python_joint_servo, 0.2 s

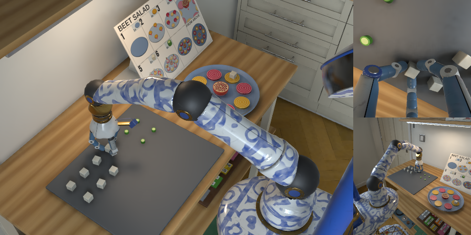R joints -18 51 -14 70 13 61 -94, 630 100 28, -1 0 -100, -11 99 0, 22, tips 0 -18 145, 17 9 146, -17 9 146. Torso joints 519. Base. Camera -30 672 1127, 38 -55 -75, -82 -57 0
arm.servo_j([-0.314, 0.886, -0.251, 1.217, 0.221, 1.073, -1.636])
arm.gripper.move(0.022)
arm.move_thumb(0.000, -0.018, 0.145)
arm.move_index(0.017, 0.009, 0.146)
arm.move_middle(-0.017, 0.009, 0.146)
torso.move(0.519)
base.move(0.000, 0.000, 0.000)

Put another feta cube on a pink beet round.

arm.servo_j([-0.314, 0.873, -0.252, 1.211, 0.217, 1.092, -1.633])
arm.gripper.move(0.007)
arm.move_index(0.013, 0.008, 0.145)
arm.move_middle(-0.014, 0.008, 0.145)
base.move(0.000, 0.000, -0.001)
